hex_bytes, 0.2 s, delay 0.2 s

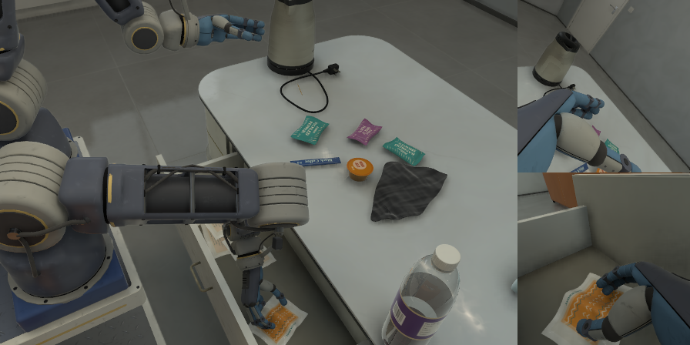R 40 911 469, 68 66 -32, -53 14 -84, 47, tips 12 10 104, 20 69 105, 5 69 106, -9 34 55. L -9 397 801, 96 9 -26, -23 -27 -94, 81, tips 13 10 103, 18 -89 104, 3 -89 105, -11 -90 102. Camera 1196, 0 70 71, 100 0 0

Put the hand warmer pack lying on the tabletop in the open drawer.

90877464D8008008006BC800800800800800800800800800800800800800800800800800800000800800800800800800800800800800800800
